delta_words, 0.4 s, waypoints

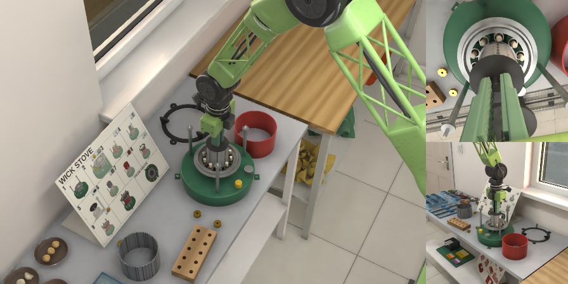R 18 1294 1128, 0 100 0, 51 0 86, 11. Base. Camera 1445, 0 75 66, 100 0 0

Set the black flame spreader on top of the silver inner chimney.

R right 0 ccw 1 open 11 B500501500
